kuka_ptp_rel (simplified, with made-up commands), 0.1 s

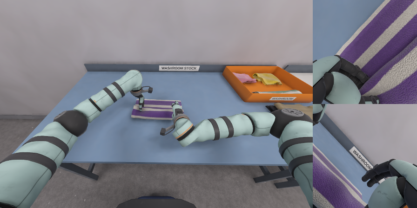R joints 79 49 -84 124 38 -110 138, 538 -93 865, 50 -1 -86, 86 -2 50, 60, tips 13 3 105, 18 75 105, 3 76 105. L joints 77 27 -46 64 98 -117 81, 594 89 830, -53 1 -85, -85 2 53, 15, tips 13 -24 104, 18 -51 105, 3 -52 105. Torso joints 179. Base. Head 0 34. Camera 191 0 1296, 69 0 -72, 0 -100 0

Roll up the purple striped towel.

R: GRIP(60.6)
L: GRIP(12.5)
